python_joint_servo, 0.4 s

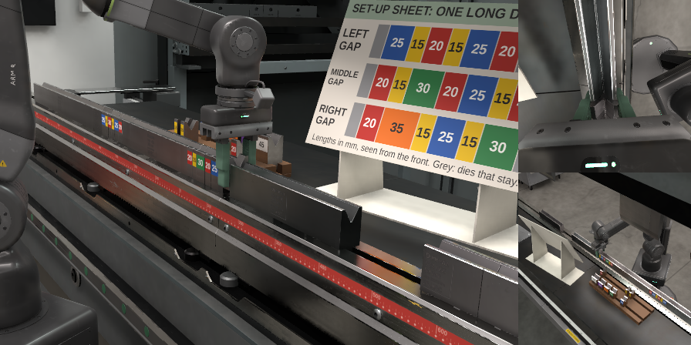R joints 43 15 93 0 72 73, 301 -313 53, 0 0 -100, -90 44 0, 36. Torso joints 349. Base. Camera -598 -863 339, 84 47 -25, 50 -87 3
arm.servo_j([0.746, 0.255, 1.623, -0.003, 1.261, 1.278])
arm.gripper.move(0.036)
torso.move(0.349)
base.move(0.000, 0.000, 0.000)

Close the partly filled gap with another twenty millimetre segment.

arm.servo_j([0.747, 0.265, 1.639, -0.003, 1.234, 1.278])
arm.gripper.move(0.000)
